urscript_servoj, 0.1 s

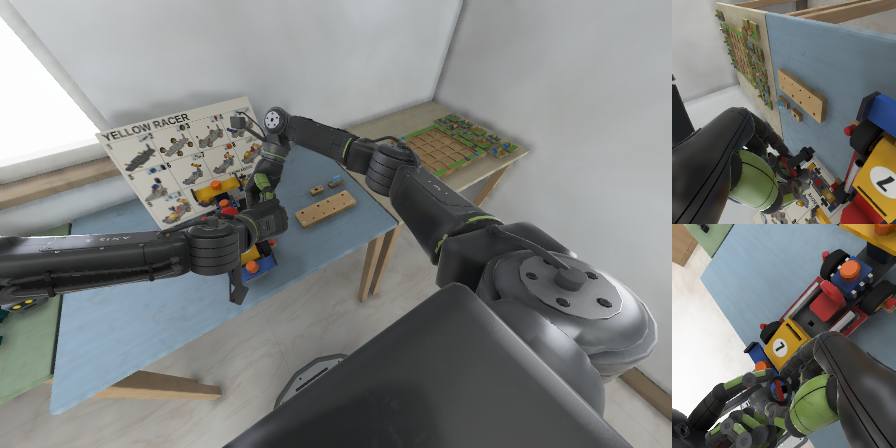R joints 74 22 -69 53 113 -96 20, 486 -77 169, -86 29 -41, 50 57 -65, 19, tips 15 24 124, 15 71 125, 6 45 62, -10 43 56, -22 41 51. L joints 98 16 -112 116 26 -51 10, 475 -75 169, 84 3 -54, 11 97 23, 17, tips 15 -25 124, 15 -70 125, 6 -44 66, -10 -41 58, -22 -41 53. Torso joints 364. Base. Camera 88 -41 587, 53 -33 -78, -53 -85 0
servoj([1.2908, 0.3899, -1.2079, 0.9239, 1.9734, -1.6770, 0.3448]) # right
rq_move(205) # right
set_thumb([0.015, 0.024, 0.124]) # right
set_index([0.015, 0.071, 0.125]) # right
set_middle([0.006, 0.045, 0.062]) # right
set_ring([-0.010, 0.043, 0.056]) # right
set_little([-0.022, 0.041, 0.051]) # right
servoj([1.7030, 0.2830, -1.9520, 2.0207, 0.4541, -0.8887, 0.1744]) # left
rq_move(209) # left
set_thumb([0.015, -0.025, 0.124]) # left
set_index([0.015, -0.070, 0.125]) # left
set_middle([0.006, -0.044, 0.066]) # left
set_ring([-0.010, -0.041, 0.058]) # left
set_little([-0.022, -0.041, 0.053]) # left
set_torso([0.364])
set_base([0.000, 0.000, 0.0000])

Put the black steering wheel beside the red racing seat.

servoj([1.2909, 0.3905, -1.2081, 0.9250, 1.9734, -1.6769, 0.3457]) # right
rq_move(193) # right
set_thumb([0.015, 0.020, 0.124]) # right
set_index([0.014, 0.074, 0.125]) # right
set_middle([0.006, 0.045, 0.063]) # right
set_little([-0.021, 0.040, 0.052]) # right
rq_move(248) # left
set_thumb([0.016, -0.036, 0.122]) # left
set_index([0.016, -0.058, 0.123]) # left
set_middle([0.006, -0.044, 0.063]) # left
set_ring([-0.010, -0.041, 0.057]) # left
set_little([-0.021, -0.041, 0.052]) # left
set_base([0.000, 0.000, -0.0003])
